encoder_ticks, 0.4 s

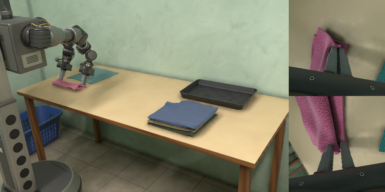R joints 82 -19 -143 42 -65 58 -121, 478 -26 29, -53 -4 -85, 85 5 -53, 17. L joints 85 14 -127 69 -69 36 56, 467 214 29, -52 -3 -85, 85 5 -52, 3. Torso joints 753. Base. Camera -819 -1708 797, 70 60 -39, 63 -77 -6
2984,1835,418,2523,1312,2713,670,17,3016,2207,598,2831,1265,2457,2689,3,753,0,0,2048

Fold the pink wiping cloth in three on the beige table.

3001,1877,509,2589,1299,2595,690,25,3026,2227,619,2871,1279,2402,2720,24,753,0,0,2048
